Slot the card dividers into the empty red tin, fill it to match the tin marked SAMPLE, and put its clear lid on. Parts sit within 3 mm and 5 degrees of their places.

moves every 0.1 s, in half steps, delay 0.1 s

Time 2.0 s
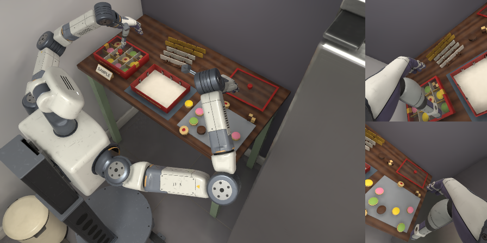C557 R527727423500600500563500578096t515488623i521606624m504606625r487607622l472604602e524723335 L435745526500600500437500422096t515512623i521394624m504394625r487393622l472396602e347739510

hold
R485500493500494500500
R462500481500484500500
R435500468500474500500
R413500457500466500500
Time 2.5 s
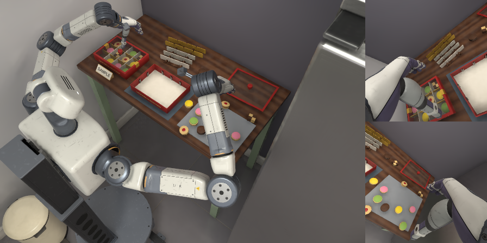C557 R523727422500600500559500581096t515488623i521606624m504606625r487607622l472604602e523723334 L435746526500600500437500422096t515512623i521394624m504394625r487393622l472396602e347739510

R401500450500460500500
R395500448500458500500
R397498449499458502500
R397498449499458502500
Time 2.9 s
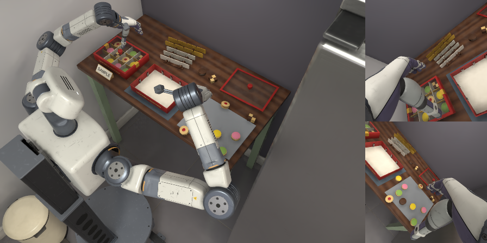C557 R501727411501600500532499595096t515488623i521606624m504606625r487607622l472604602e521725326 L435745526500600500437500422096t515512623i521394624m504394625r487393622l472396602e347739510

R411500456499464502500e489496475
R431500467499472502500
R458500480499482502500
R484500492
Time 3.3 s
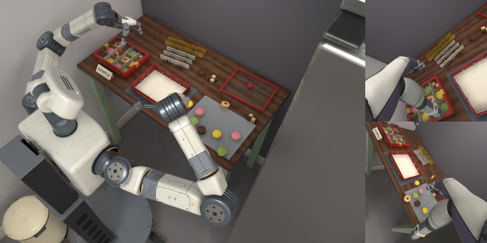C557 R485727403501600500511499599096t515488623i521606624m504606625r487607622l472604602e519725321 L435745526500600500437500422096t515512623i521394624m504394625r487393622l472396602e347739510

hold
hold
hold
B500498496
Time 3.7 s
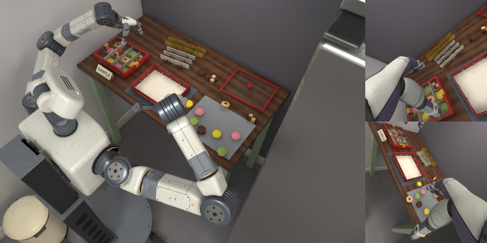C557 R483727402500600500507500600096t515488623i521606624m504606625r487607622l472604602e519725321 L435746526500600500437500422096t515512623i521394624m504394625r487393622l472396602e347739510

B500494486
B500488472
B500482458
B501476445
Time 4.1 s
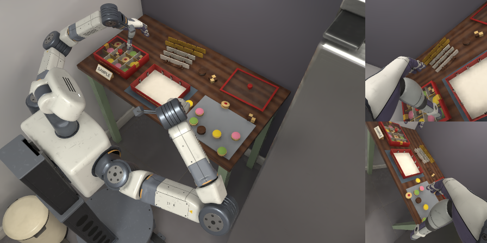C557 R486726395500600500513500599096t515488623i521606624m504606625r487607622l472604602e519725314 L445746521500600500433500426096t515512623i521394624m504394625r487393622l472396602e355739510

B502472436
B503470430
B506468425
B508468425
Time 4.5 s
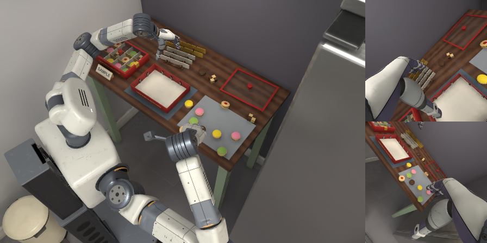C557 R498727368500600500532500595096t515488623i521606624m504606625r487607622l472604602e514725284 L482746500500600500420500440096t515512623i521394624m504394625r487393622l472396602e389739507

B508469427
B509472433
B510477441
B509481450
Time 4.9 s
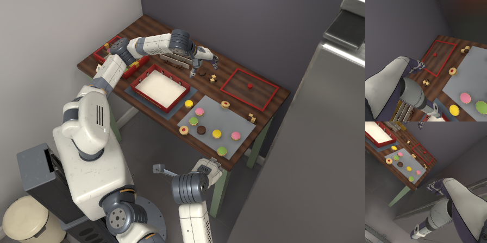C557 R507727338500600501551499586096t515488623i521606624m504606625r487607622l472604602e504725253 L519745470500600500409500459096t515512623i521394624m504394625r487393622l472396602e430739497

B507486462
B505491476
B502497490
hold
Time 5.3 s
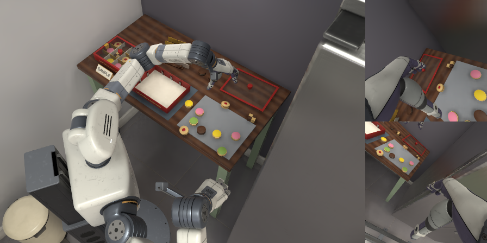C557 R509727325500600500559500580096t515488623i521606624m504606625r487607622l472604602e497725238 L535745455500600500405500468096t515512623i521394624m504394625r487393622l472396602e451739489

hold
hold
hold
hold
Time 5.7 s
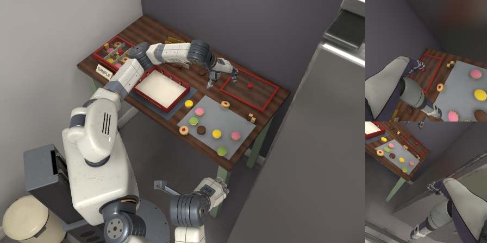C557 R508727326500600500559500581096t515488623i521606624m504606625r487607622l472604602e496725237 L534746456500600500405500468096t515512623i521394624m504394625r487393622l472396602e452739489

hold
Li501500500r500508501l500501501
Li502500500m501500500r500538496l502520507
Li502500500m502500500r502562471l505552498
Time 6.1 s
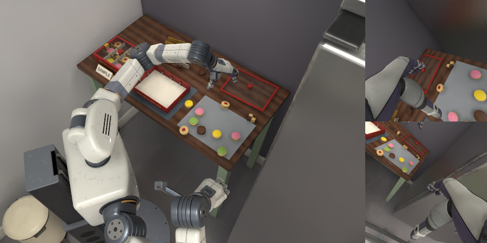C557 R509727326500600500559500581096t515488623i521606624m504606625r487607622l472604602e496725237 L534746456500600500405500468096t515512623i522395624m504394625r488400622l472397603e452739489

Lr502552451l507561471
Lr503524453l505539452
Lr501504474l502512465
Ll500499484
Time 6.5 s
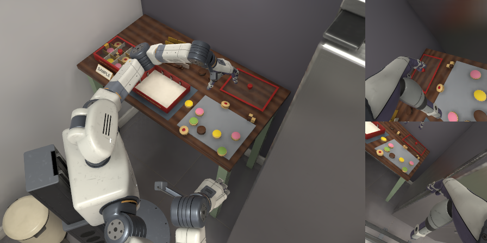C557 R509727326500600500559500581096t515488623i521606624m504606625r487607622l472604602e496725237 L534746456500600500405500468096t515512623i523394624m506394625r490460571l479463569e452739489

hold
L495506515500498500500t500489501i500515501m500512500l500499497
L485518546500496500500t500488501
L476530578500490500500t500487501i501512500m500512500
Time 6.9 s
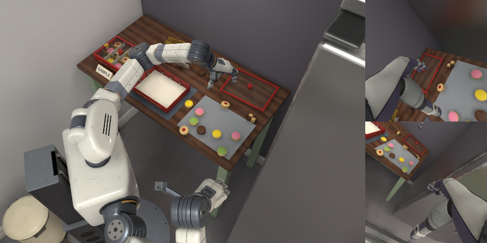C557 R509727325500600500559500581096t515488623i521606624m504606625r487607622l472604602e496725237 L533746458500600500406500467088t515506624i523404626m506401625r490460567l478461560e451739490

L468540603500482500500t500488500i501511500m500512500
L463546618500478500500t500488500i500512500m500512500
L460548622500476500500t500489500i500512500m500512500
L460548622500476500500t500489500i500512500m500512500
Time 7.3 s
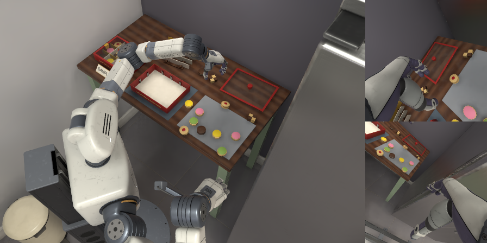C557 R509727326500600500559500581096t515488623i521606624m504606625r487607622l472604602e496725237 L527755480500600500411500455057t515490624i524420626m506416625r490460567l478461560e437743495

L462548620500476500500t500490500i500512500m500512500e429506512
L462548622500476500500t500490500i500513500m500512500e432502509
L462550622502478501500t500490500i500506500m500512500e441500506
L462550622502478501500t500490500i500505500m500505500
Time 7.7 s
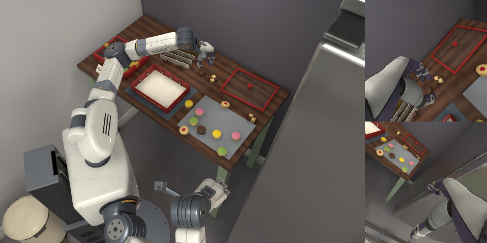C557 R509727326500600500559500581096t515488623i521606624m504606625r487607622l472604602e496725237 L519765505500600499420499441029t515478625i524435626m506432626r490460567l478461560e422745498

L462548620501476498500t500500499
L463548618501476498500t500493498i499506498m500504498r500499498l501500499
L462548620502476501500t500497500i500500499m500502500r500500499l501500500
L462548620502476501500t500494499i500502499m500502499l500500499
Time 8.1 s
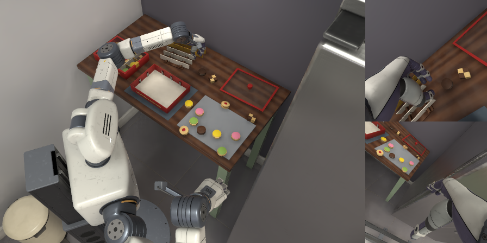C557 R509727326500600500559500581096t515488623i521606624m504606625r487607622l472604602e496725237 L512774528500600499429500429019t515472624i524439625m506436625r490460566l479461560e414746498

L462548620500476500500t501489497i499504499m500505498r500500497l500500498
L464548616501478498500t500502501i500497501m500499501r500500501l500500501
L464550616503478499500t500499500i500499500m500501500r500499500l501500500
L471552596502480501500t499505502i501496501m500497501r500500502l500500501e532506498
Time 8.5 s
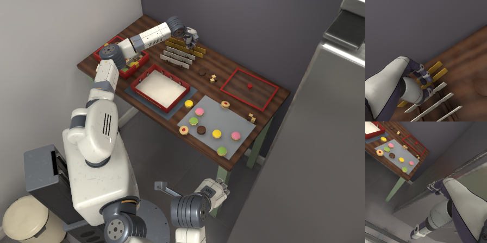C557 R509727326500600500559500581096t515488623i521606624m504606625r487607622l472604602e496725237 L504785554500600499442499418008t516464622i523441624m506440624r490460564l479461558e416748498

L481556563502484501500e527512496
L491544533502490501500e518512497
L499524510
hold
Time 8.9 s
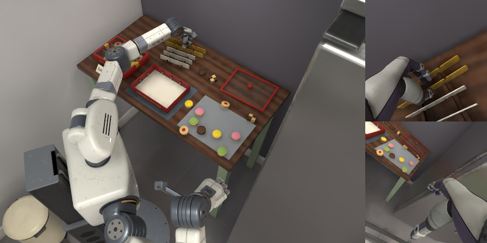C557 R509727326500600500559500581096t515488623i521606624m504606625r487607622l472604602e496725237 L499796569500600500452499412016t515469624i524438625m506437625r490460566l479461559e421750497

hold
hold
L503512499t500494500i500504500m500504500
L503524497
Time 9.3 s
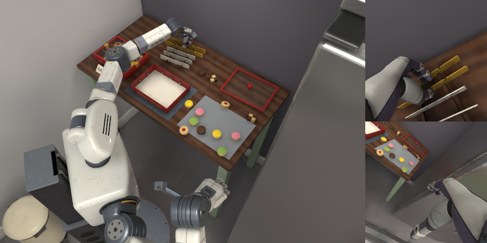C557 R509727326500600500559500581096t515488623i521606624m504606625r487607622l472604602e496725237 L499796569500600500452500412016t515468624i524438625m506438625r490460566l478461559e421750497

L503526499t500494500i500505500m500504500
L502520501t500495500i500505500m500504500
L500514500t500495500i500505500m500504500
L501506498t500495500i500505500m500504500
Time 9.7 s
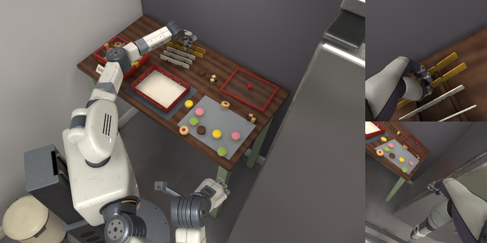C557 R509727326500600500559500581096t515488623i521606624m504606625r487607622l472604602e496725237 L500801569500600500452500412002t515461625i524444625m506443625r490460566l478461559e422752497

Lt500498500m500504500
Li499501499m501500500
L500498500t501493498i499503499m500501499r500500499
L500496500t501488496i499504498m500503498r500500497l500500498
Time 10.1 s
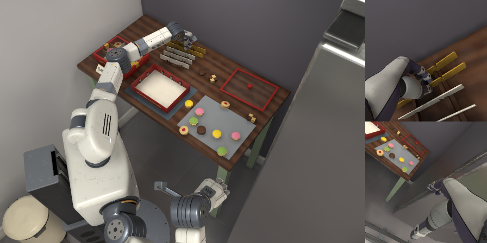C557 R509727326500600500559500581096t515488623i521606624m504606625r487607622l472604602e496725237 L500801568500600500452500412000t515460625i524446626m506445625r490460566l478461559e422752497

L500486500t501487495i498506498m499505498l501500497
L500472500m500505497r500500497
L497454495i498507498r500500497l501499498
L494440485501502498500r500500497l501500498
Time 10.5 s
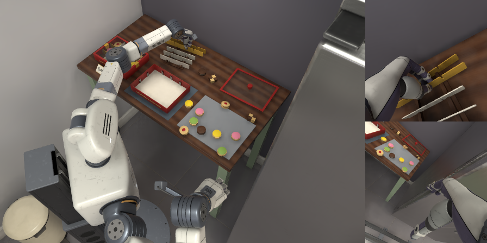C557 R509727326500600500559500581096t515488623i521606624m504606625r487607622l472604602e496725237 L500797568500600500452500412000t515458624i523446626m506445625r490460563l479461556e421751497

L484444459501504498500m499505498r500500497l500500498
L472456432501506498500
L463478414503508499500r500499497l500500498
L461490407503508499500
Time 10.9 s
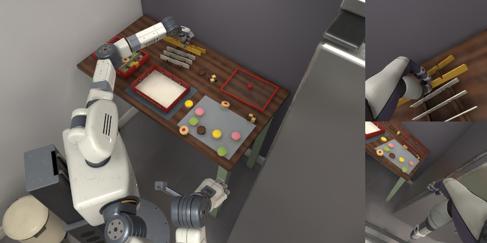C557 R509727326500600500559500581096t515488623i521606624m504606625r487607622l472604602e496725237 L497787560501600501450501413000t515458624i523446626m506445625r491460560l479460554e411747498

L462500405500508500500l500499498
L464502406500508500500r499499499
L462502405501508498500
L462502405501508498500
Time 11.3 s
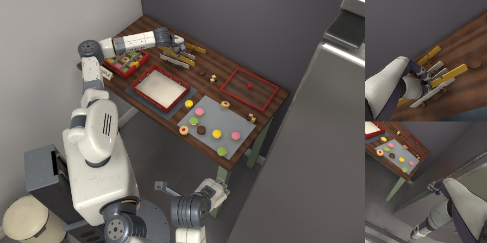C557 R509727326500600500559500581096t515488623i521606624m504606625r487607622l472604602e496725237 L489786541502600504445504416000t514458624i523446626m506445625r490459557l479459552e394740496

L462502405498508499500r500499499l500499499
L462502405498508499500
L463502408501508498500
L464502410501508498500e455474477
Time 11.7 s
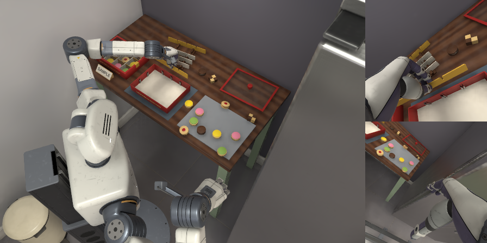C557 R509727326500600500559500581096t515488623i521606624m504606625r487607622l472604602e496725237 L480786521503600504441505420000t514458624i523446626m506445625r490458556l478458551e381731492

L469508422500506500500
L477510442500506500500
L487510468
hold
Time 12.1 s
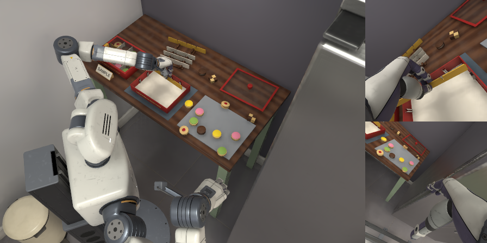C557 R509727326500600500559500581096t515488623i521606624m504606625r487607622l472604602e496725237 L473787504504600505437507423000t514458624i523446626m506445625r490458556l478458551e373727488

hold
hold
L500500500
hold
L501506498498496499500
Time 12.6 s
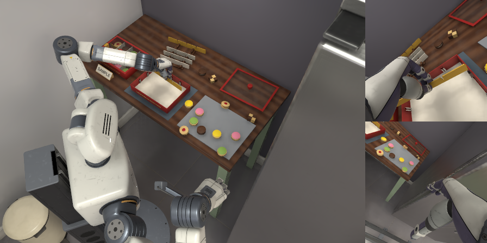C557 R509727326500600500559500581096t515488623i521606624m504606625r487607622l472604602e496725237 L473788504504600505436507423000t514458624i523446626m506445625r490458556l478458551e373726488

L501516496496492499500
L499524496496490501500
L501524498
L500518500
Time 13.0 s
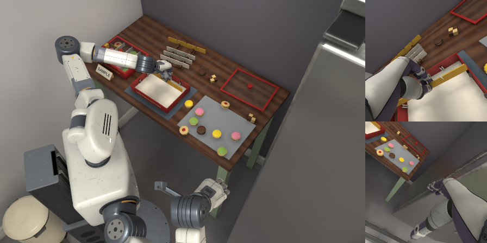C557 R509727326500600500559500581096t515488623i521606624m504606625r487607622l472604602e496725237 L473791503504600503441505420000t514458624i523446626m506445625r490458556l478458551e374727488

hold
hold
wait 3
L502502501
L502504501
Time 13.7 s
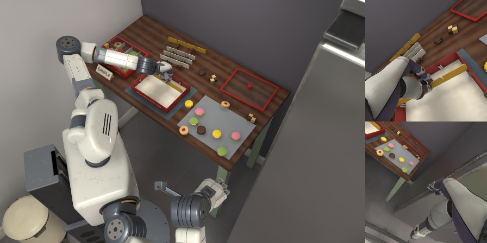C557 R509727326500600500559500581096t515488623i521606624m504606625r487607622l472604602e496725237 L473793503504600503441505420000t514458624i523446626m506445625r490458556l478458551e375728489

L500508500
L500510500
L500512500
L500512500
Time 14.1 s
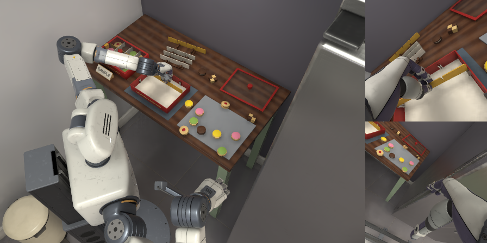C557 R509727326500600500559500581096t515488623i521606624m504606625r487607622l472604602e496725237 L473794503504600503441505420000t514458624i523446626m506445625r490458556l478458551e375728489

L500512500
L500512500
L500512500
L500512500
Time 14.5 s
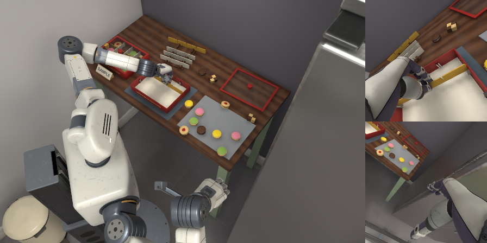C557 R509727326500600500559500581096t515488623i521606624m504606625r487607622l472604602e496725237 L473797503504600503441505420000t514458624i523446626m506445625r490458556l478458551e376728489

L500512500
L500512500
L500512500
L500512500
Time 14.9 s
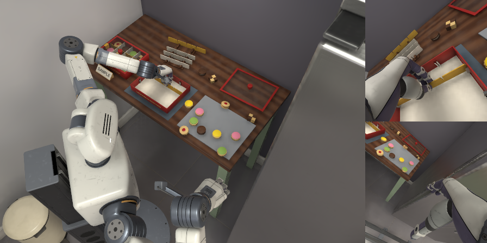C557 R509727326500600500559500581096t515488623i521606624m504606625r487607622l472604602e496725237 L473799503504600503441505420000t514458624i523446626m506445625r490458556l478458551e377729490

L500512500
L500510500
hold
hold
